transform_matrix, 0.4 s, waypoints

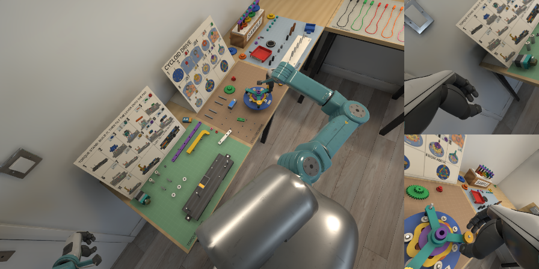R 348 -662 90, 0 0 -100, 47 -88 0, 37, tips 15 21 124, 24 73 126, 6 73 125. L 571 318 143, -1 0 -100, -95 30 1, 16, tips 15 -31 125, 24 -63 126, 7 -63 126. Base. Camera 156 47 916, 36 -33 -87, -83 -55 -13
right matrix: 0.881 0.473 0.000 0.348 0.473 -0.881 0.005 -0.662 0.002 -0.005 -1.000 0.090; gripper: 0.037; thumb: 0.015 0.021 0.124; index: 0.024 0.073 0.126; middle: 0.006 0.073 0.125
left matrix: -0.299 -0.954 -0.006 0.571 -0.954 0.299 0.002 0.318 0.000 0.007 -1.000 0.143; gripper: 0.016; thumb: 0.015 -0.031 0.125; index: 0.024 -0.063 0.126; middle: 0.007 -0.063 0.126
base: 0.000 0.000 0.000

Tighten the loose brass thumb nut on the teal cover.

right matrix: 0.881 0.474 0.000 0.348 0.474 -0.881 0.004 -0.662 0.002 -0.004 -1.000 0.090; gripper: 0.020; thumb: 0.015 0.029 0.124; index: 0.024 0.062 0.126; middle: 0.006 0.064 0.125
left matrix: -0.299 -0.954 -0.006 0.571 -0.954 0.299 0.002 0.318 0.000 0.007 -1.000 0.144
